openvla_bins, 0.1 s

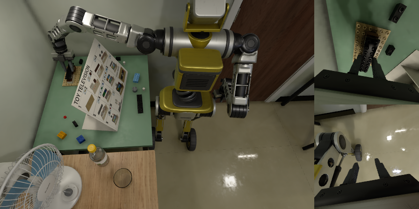R 435 -26 1290, -4 51 86, 99 -12 12, 48. L -542 -217 1097, -1 72 69, 100 -5 6, 31. Base. Camera 1677, 4 -51 -86

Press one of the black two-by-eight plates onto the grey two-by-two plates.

128 128 128 128 128 128 110 128 128 129 128 128 128 0 128 128 128
